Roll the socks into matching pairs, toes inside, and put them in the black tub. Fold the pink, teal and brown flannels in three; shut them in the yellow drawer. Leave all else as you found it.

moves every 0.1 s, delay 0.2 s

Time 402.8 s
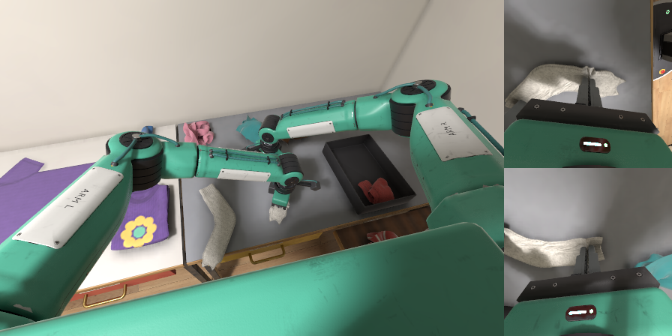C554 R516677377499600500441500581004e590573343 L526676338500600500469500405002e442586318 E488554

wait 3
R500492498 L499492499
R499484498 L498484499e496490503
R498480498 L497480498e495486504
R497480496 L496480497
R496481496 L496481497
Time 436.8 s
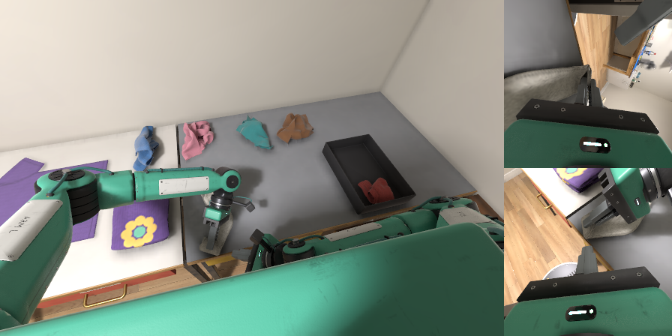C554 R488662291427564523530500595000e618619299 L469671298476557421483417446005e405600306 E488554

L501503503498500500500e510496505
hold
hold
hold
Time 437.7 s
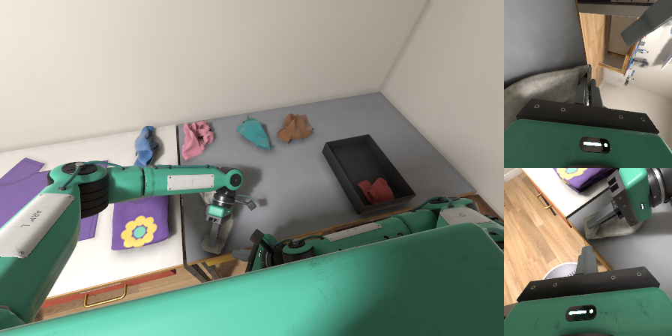C554 R488663291427564523530500595000e618619299 L469673300475553419484415449005e410598309 E488554

R490502503
R480505507500500501500e482507511
R477507509500500502500e480508511 L499500499
R481507508501500502500
R485506506
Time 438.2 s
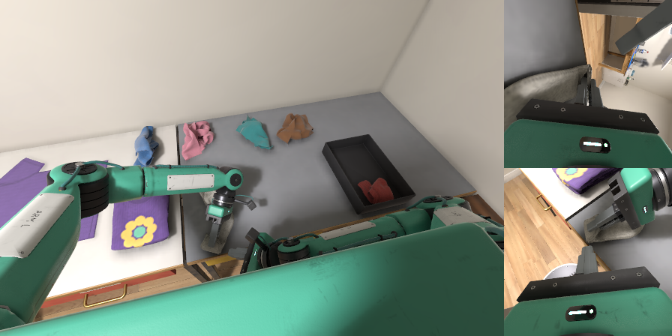C554 R483664293426564523530500595000e614621301 L469673301475553419484415449005e410598309 E488554

R487505504501500501500
R490506504500500501500
R492507503500500501500
R494506502
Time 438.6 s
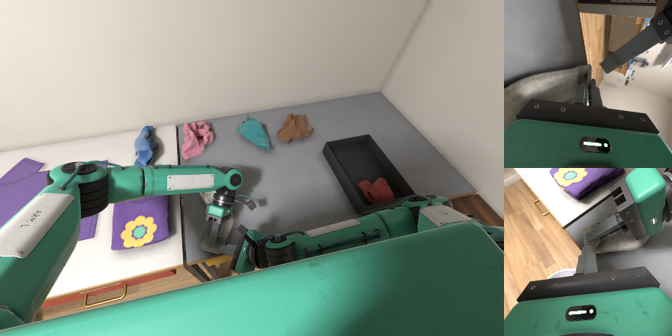C554 R477667296425562523530500596000e608624303 L469673300475553419484415449005e410598309 E488554

R496506501501500501500
R498506501
R499506500500500501500
R499505499
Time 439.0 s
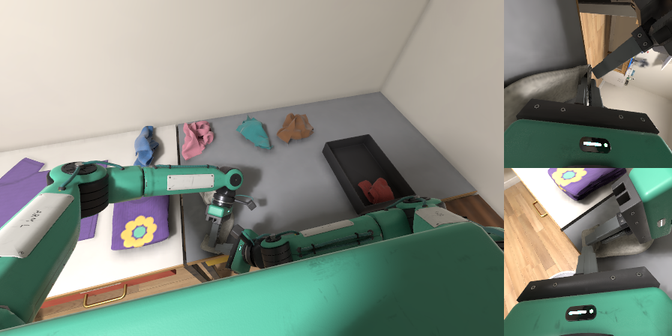C554 R474670297424561523530500596000e606625302 L469673300475553419484415449005e410598309 E488554

R499505499
R499506500
R500506500
hold
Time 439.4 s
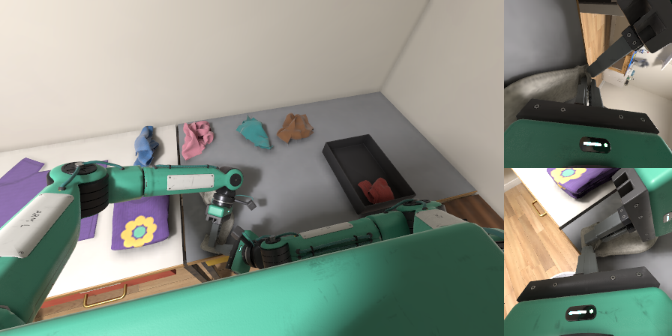C554 R474672298423560523529500596000e606626301 L469673301475553419484415449005e410598309 E488554

hold
hold
L500497498501500499510
L500496498502500499509
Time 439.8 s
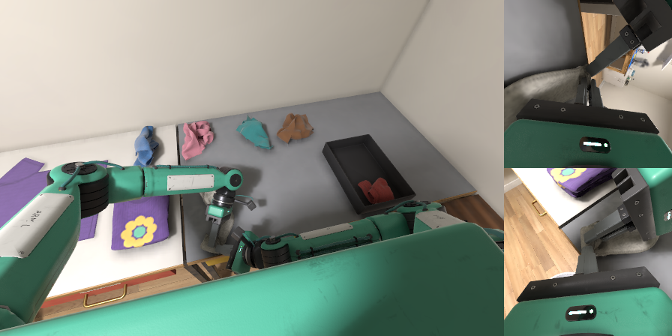C554 R474673298423559523529500596000e606627301 L469673301475553419485415449005e410598309 E488554

L499498500503500499500
R499501499 L499497501504500499503
L500495502506500498500
L501493504507500497503
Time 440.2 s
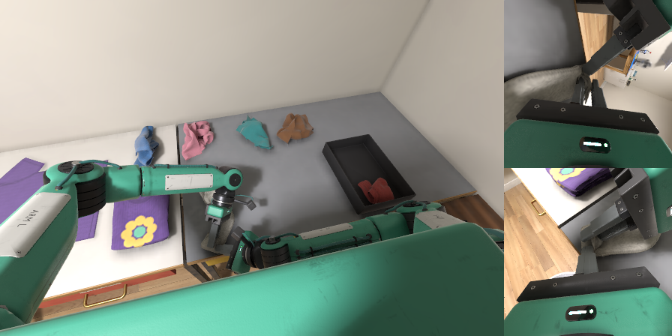C554 R474673298423560524530500596000e606627301 L469672300476555420484416447014e409597309 E488554

L501492508508500497500
L501491511508500498500
L501491510508500498500
L501491507509500497505
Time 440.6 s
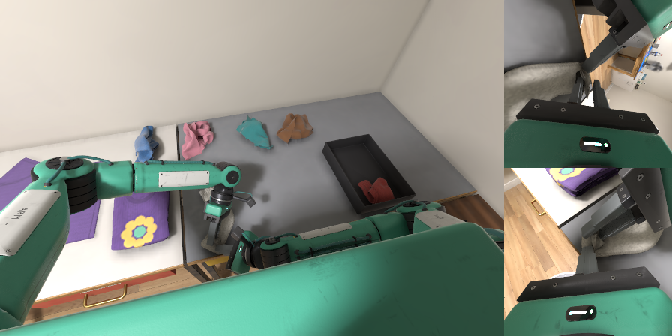C554 R474673298423560524530500596000e606627301 L469670303478564426481423439020e405593309 E488554

L500492502512500496500
L498494498516500496503e482485498
L497495496517500495500e479484496
L497495494517500495503
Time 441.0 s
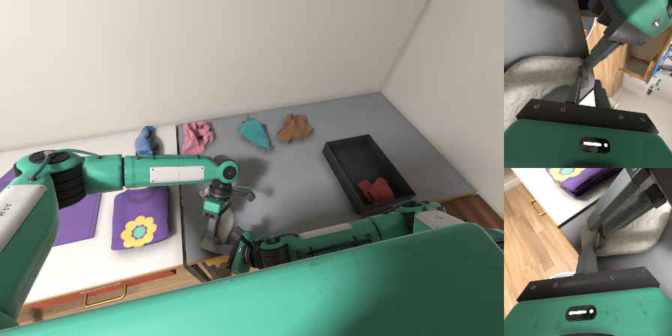C554 R473673298423560523530500596000e606627301 L470666306481575436478434429025e401589309 E488554

L497495493517500495500
L497495492517500494503
L497495492517500494500
L497496491517500495500
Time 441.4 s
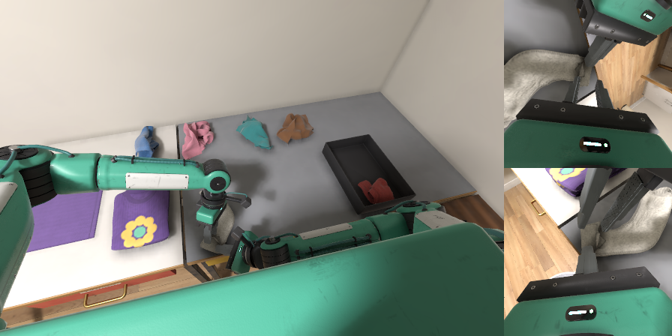C554 R474674298423560523530500596000e606627301 L469665304486590458474456414031e392583307 E488554

L497498491516500495500
L497499492516500495503
L497500492517500495500
L497501491518500495500
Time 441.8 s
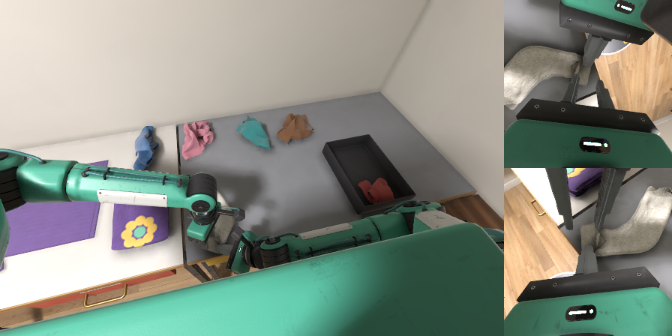C554 R474674298423560524530500596000e606627301 L468663301494598481471481406034e383580303 E488554

L497502490518500494500
L497503491518500494500
L497504491518500495500e488513484
L498505491518500495503e490516483
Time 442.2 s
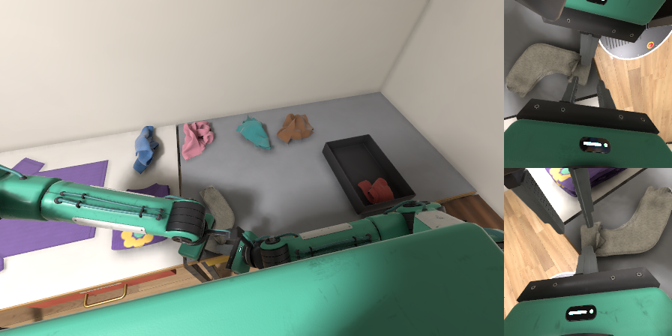C554 R474674298423560523530500596000e606627301 L467664298501600504470504405037e376583296 E488554

L498505492518500494500e490519479
L499505493518500494500
L499505495518500495500
L499505497518500495500
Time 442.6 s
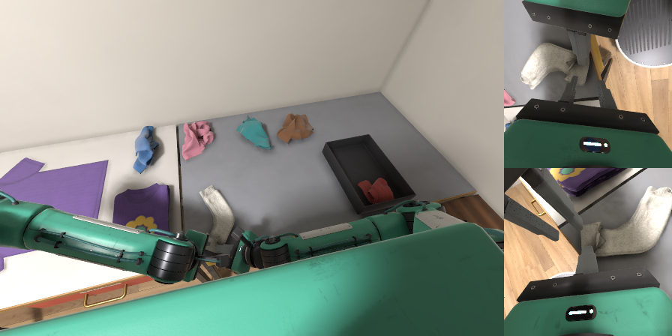C554 R474674298423560524530500596000e606627301 L466666294509595530472531409040e371590289 E488554

L500505499517500495500
L501505500515500495496
L501505502513500496500e496517479
L502505503513500496500e495519475
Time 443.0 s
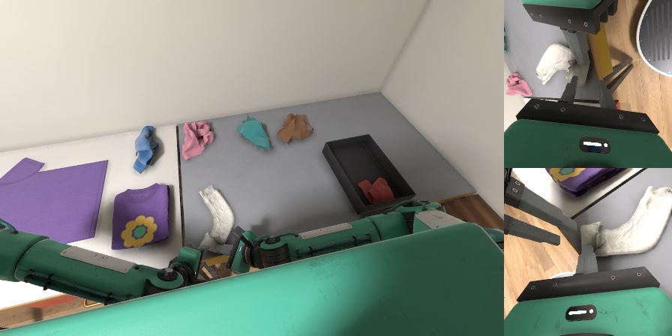C554 R474673298423560524530500596000e606627301 L465668292517581555476558422040e368598279 E488554

L502505504513500496500e498516479
L502505505512500497500e501512486
L502503504508500498500
hold
